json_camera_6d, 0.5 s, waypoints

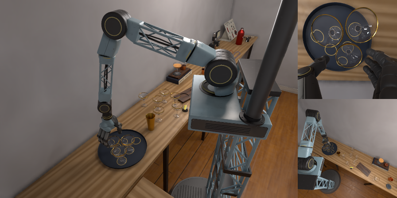R -245 257 1256, 5 82 58, -63 48 -62, 108, tips 0 -66 176, 30 64 178, 0 64 178, -30 64 178. Camera 1072, -5 -81 -58
{"arm": {"position": [-0.245, 0.257, 1.256], "rotation": [0.777, 0.331, -0.536, -0.627, 0.476, -0.616], "gripper": 0.108, "thumb": [0.000, -0.066, 0.176], "index": [0.030, 0.064, 0.178], "middle": [0.000, 0.064, 0.178], "ring": [-0.030, 0.064, 0.178]}}

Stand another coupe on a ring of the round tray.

{"arm": {"position": [-0.121, 0.145, 1.343], "rotation": [0.727, 0.365, -0.581, -0.685, 0.449, -0.574], "gripper": 0.108, "thumb": [0.000, -0.067, 0.176], "index": [0.030, 0.064, 0.178], "middle": [0.000, 0.064, 0.178], "ring": [-0.030, 0.064, 0.178]}}
